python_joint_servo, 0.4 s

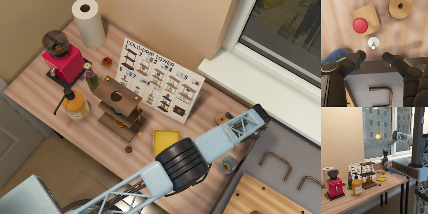R joints 10 71 7 59 -7 52 -12, 922 -97 124, -1 3 -100, 99 14 0, 34, tips 0 -31 176, 30 122 160, 0 27 178, -30 125 157. Torso joints 716. Base. Camera 364 -162 1505, 26 27 -93, 77 -64 3
arm.servo_j([0.181, 1.231, 0.126, 1.021, -0.114, 0.906, -0.208])
arm.gripper.move(0.034)
arm.move_thumb(0.000, -0.031, 0.176)
arm.move_index(0.030, 0.122, 0.160)
arm.move_middle(0.000, 0.027, 0.178)
arm.move_ring(-0.030, 0.125, 0.157)
torso.move(0.716)
base.move(0.000, 0.000, 0.000)

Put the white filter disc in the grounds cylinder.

arm.servo_j([0.180, 1.292, 0.122, 0.991, -0.115, 0.872, -0.212])
arm.gripper.move(0.023)
arm.move_thumb(0.000, -0.024, 0.175)
arm.move_index(0.030, 0.122, 0.159)
arm.move_middle(0.000, 0.018, 0.176)
arm.move_ring(-0.030, 0.121, 0.160)
